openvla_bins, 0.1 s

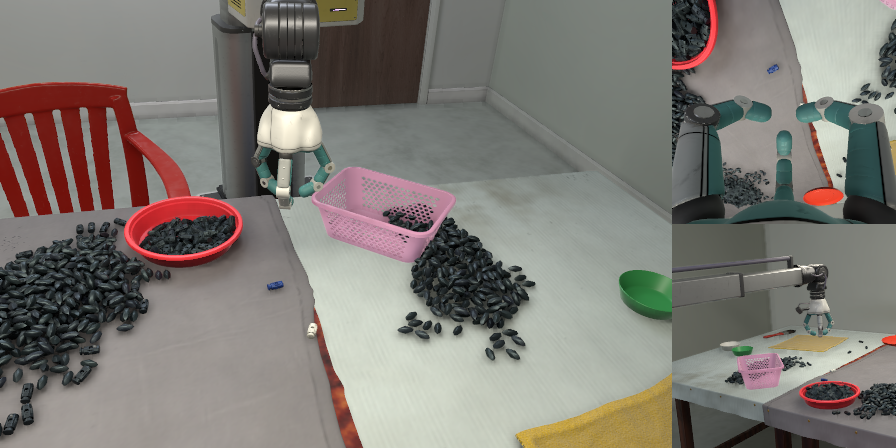R -70 -39 865, -5 85 53, 82 34 -47, 29, tips 0 -23 133, 19 11 133, -19 11 133. Camera 613, 5 -84 -53

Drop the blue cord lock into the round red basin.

128 135 132 128 128 128 52 128 128 128 128 128 128 128 128 128
